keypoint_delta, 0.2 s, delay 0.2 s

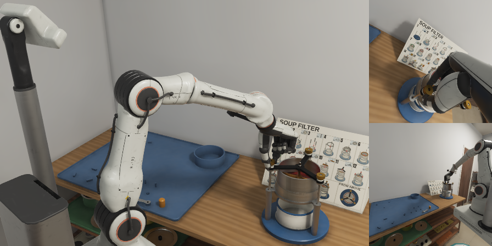R 280 762 1277, 0 100 -1, 70 1 71, 11, tips 20 42 176, 23 86 178, 9 63 98, -14 59 88, -31 58 80. Base. Camera 1036, -2 42 91, 100 4 0

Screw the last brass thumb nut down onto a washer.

R499499501497500496504500502t490498500i510502500m500500499r500500499l501500499 B500500500
